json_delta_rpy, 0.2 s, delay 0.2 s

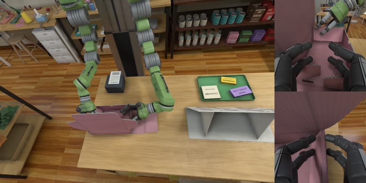R 685 -109 64, 73 10 -67, 4 -99 -11, 17, tips 18 -16 142, 18 17 143, -18 20 143, -18 -19 143. L 641 91 89, 19 -95 -24, -98 -19 -4, 35, tips 18 25 147, 18 -26 146, -18 -25 146, -18 26 147. Base. Camera 956 289 829, -54 -15 -83, -5 99 -14

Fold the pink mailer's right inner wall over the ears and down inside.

{"right": {"position": {"x": -0.1, "y": -2.8, "z": -2.8}, "rotation": {"roll": -1.4, "pitch": -0.3, "yaw": 0.0}, "grip": 0.00, "thumb": {"thumb_x": 1.0, "thumb_y": -0.6, "thumb_z": 0.2}, "index": {"index_x": 0.0, "index_y": 0.0, "index_z": 0.3}, "middle": {"middle_x": 0.0, "middle_y": -1.1, "middle_z": 0.4}, "ring": {"ring_x": 0.0, "ring_y": 1.0, "ring_z": 0.6}}, "left": {"rotation": {"roll": 0.0, "pitch": -0.1, "yaw": 0.1}, "ring": {"ring_x": 0.0, "ring_y": -0.6, "ring_z": -1.0}}}
